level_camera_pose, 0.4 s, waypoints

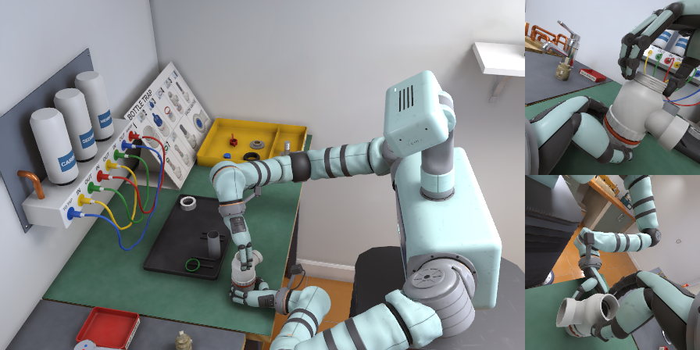R -50 881 839, -1 100 1, 26 1 -97, 51, tips 13 7 105, 18 71 105, 4 71 105. L -49 974 834, -45 32 84, 88 0 47, 49, tips 13 -8 105, 17 -69 105, 3 -70 105. Base. Camera 991, 0 60 80, 100 0 0
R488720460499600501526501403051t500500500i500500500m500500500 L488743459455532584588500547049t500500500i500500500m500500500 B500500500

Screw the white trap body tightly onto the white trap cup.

R487720460500600500591500459054i500501500m500502500 L488743458456532584588500547035t502466492i500524495m500512498
